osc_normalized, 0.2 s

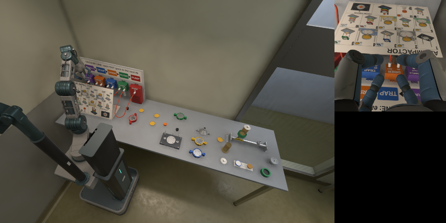R 300 -505 381, 2 -21 -98, 78 -61 15, 45, tips 0 -32 157, 32 0 157, 0 32 157, -32 0 157. Base. Camera -639 341 1183, 14 -65 -75, -96 -28 6

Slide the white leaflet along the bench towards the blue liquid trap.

done
